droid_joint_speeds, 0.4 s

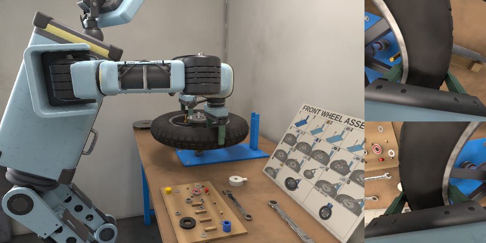R joints 117 26 -99 93 92 -81 63, 523 -104 144, -1 1 -100, -6 100 1, 92. L joints 111 45 -90 103 86 -88 62, 505 223 145, -2 1 -100, -7 100 1, 92. Torso joints 419. Base. Camera 158 -994 449, 25 94 -25, 97 -26 -2

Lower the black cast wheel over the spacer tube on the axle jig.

[-0.14, -0.02, -0.07, -0.04, -0.12, 0.12, 0.00, 0.25, -0.15, -0.02, -0.06, -0.04, -0.14, 0.14, -0.01, 0.25, 0.002, 0.000, 0.000, 0.000]
